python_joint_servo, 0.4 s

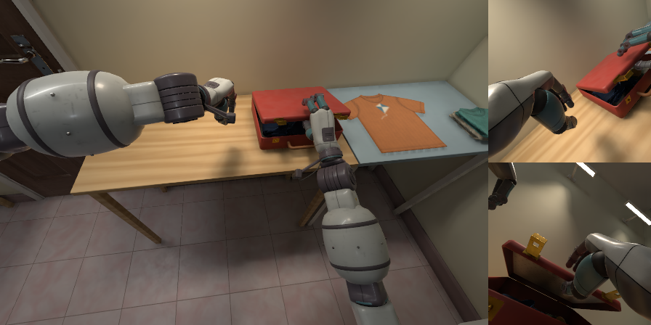R joints 21 12 3 118 -33 -4 45, 722 -274 152, 95 1 -32, 32 0 95, 36, tips 21 30 153, 30 86 154, 6 86 154. L joints 103 43 -87 123 28 -64 71, 704 -5 180, 28 -12 -95, -89 35 -30, 22, tips 21 -37 153, 30 -79 154, 6 -79 154. Torso joints 434. Base. Head -6 54. Camera 210 -7 598, 59 -6 -81, -10 -99 0
right.servo_j([0.359, 0.210, 0.051, 2.063, -0.576, -0.071, 0.791])
right.gripper.move(0.036)
right.move_thumb(0.021, 0.030, 0.153)
right.move_index(0.030, 0.086, 0.154)
right.move_middle(0.006, 0.086, 0.154)
left.servo_j([1.803, 0.747, -1.518, 2.148, 0.484, -1.125, 1.232])
left.gripper.move(0.022)
left.move_thumb(0.021, -0.037, 0.153)
left.move_index(0.030, -0.079, 0.154)
left.move_middle(0.006, -0.079, 0.154)
torso.move(0.434)
base.move(0.000, 0.000, 0.000)
head.move(-0.104, 0.942)

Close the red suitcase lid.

right.servo_j([0.332, 0.139, 0.092, 2.030, -0.594, 0.034, 0.770])
right.gripper.move(0.035)
right.move_index(0.030, 0.087, 0.155)
